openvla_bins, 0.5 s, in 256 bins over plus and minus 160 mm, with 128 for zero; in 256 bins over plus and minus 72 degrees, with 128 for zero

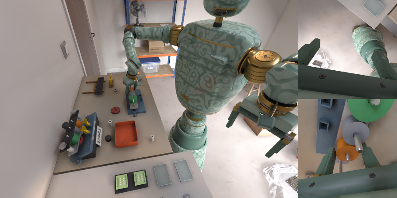R -118 -59 959, -15 65 74, -75 41 -52, 50. L 297 113 425, -2 77 63, -54 -54 65, 110. Base. Camera 1528, 2 -77 -63

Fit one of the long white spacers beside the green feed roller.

126 98 99 130 124 127 116 128 128 128 128 128 128 255 128 128 128
